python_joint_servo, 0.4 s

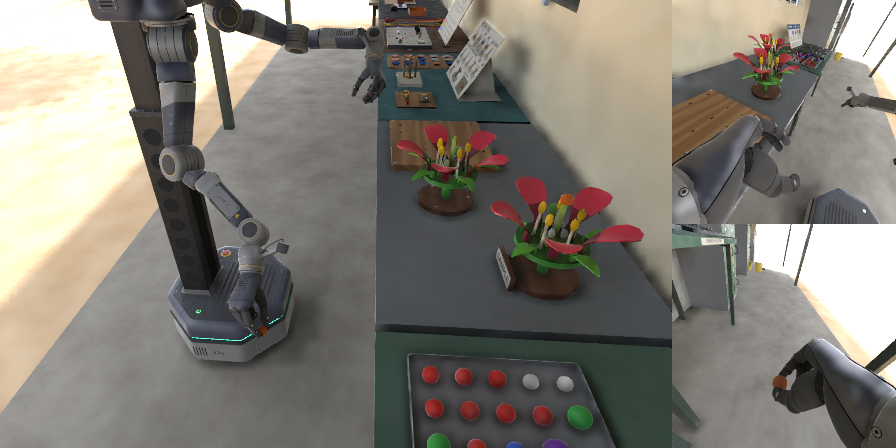R joints 83 20 -55 54 -39 -45 117, 342 -631 712, 33 -27 -90, -39 -91 13, 5, tips 15 33 124, 15 61 126, 6 45 64, -10 42 57, -22 41 52. L joints 37 68 -69 49 113 -85 -24, 544 151 1021, -54 -45 -71, -69 73 6, 44, tips 15 -16 125, 24 -76 125, 6 -75 125, -10 -40 66, -21 -39 59. Torso joints 649. Base. Camera 598 -1302 1519, -8 81 -58, 100 9 -2
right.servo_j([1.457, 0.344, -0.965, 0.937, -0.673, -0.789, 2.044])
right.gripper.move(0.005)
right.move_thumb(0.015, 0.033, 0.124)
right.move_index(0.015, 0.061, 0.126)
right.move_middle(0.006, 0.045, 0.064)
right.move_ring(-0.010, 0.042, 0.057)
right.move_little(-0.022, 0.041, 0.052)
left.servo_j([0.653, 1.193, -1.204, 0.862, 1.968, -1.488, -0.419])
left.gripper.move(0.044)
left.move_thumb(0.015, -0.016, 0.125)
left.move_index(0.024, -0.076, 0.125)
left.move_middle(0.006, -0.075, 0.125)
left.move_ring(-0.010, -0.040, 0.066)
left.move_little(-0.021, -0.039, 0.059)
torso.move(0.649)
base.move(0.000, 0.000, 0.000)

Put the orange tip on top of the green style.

right.servo_j([1.596, 0.230, -1.089, 1.112, -0.831, -0.632, 1.904])
right.gripper.move(0.000)
right.move_thumb(0.016, 0.041, 0.122)
right.move_index(0.017, 0.052, 0.123)
right.move_ring(-0.011, 0.042, 0.057)
right.move_little(-0.021, 0.041, 0.052)
left.servo_j([0.653, 1.193, -1.204, 0.864, 1.968, -1.489, -0.418])
left.gripper.move(0.039)
left.move_thumb(0.015, -0.021, 0.124)
left.move_index(0.024, -0.073, 0.125)
left.move_middle(0.006, -0.072, 0.125)
